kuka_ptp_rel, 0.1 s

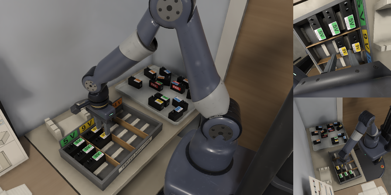R joints -12 34 100 0 47 -66, 451 85 94, -1 0 -100, 98 -21 -1, 38. Torso joints 499. Base. Camera 52 535 705, 35 -71 -62, -89 -46 3

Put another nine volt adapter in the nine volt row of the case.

PTP_REL {A1 3.12, A2 -2.53, A3 2.23, A4 -0.01, A5 0.25, A6 0.02}
